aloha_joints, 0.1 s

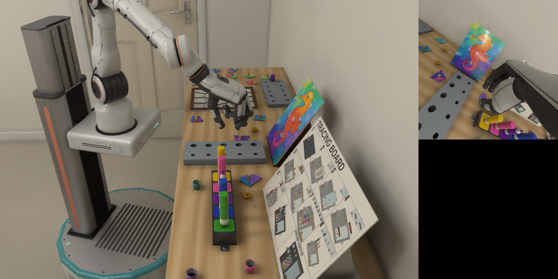R joints 31 3 109 27 57 -86, 578 -157 188, 4 6 -100, 95 30 6, 29, tips 21 41 177, 33 91 178, 9 92 178, -14 57 92, -30 56 83. Torso joints 435. Base. Camera 824 -1187 766, -25 82 -52, 96 28 -2
[0.544, 0.048, 1.905, 0.475, 1.001, -1.504, 0.21, 0.021, 0.041, 0.177, 0.033, 0.091, 0.178, 0.009, 0.092, 0.178, -0.014, 0.057, 0.092, -0.030, 0.056, 0.083, 0.435, 0.000, 0.000, 0.000]

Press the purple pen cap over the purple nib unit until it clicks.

[0.399, -0.022, 1.977, 0.470, 0.919, -1.377, 0.21, 0.021, 0.041, 0.177, 0.034, 0.092, 0.178, 0.009, 0.092, 0.178, -0.014, 0.058, 0.094, -0.031, 0.056, 0.085, 0.435, 0.000, 0.000, 0.000]
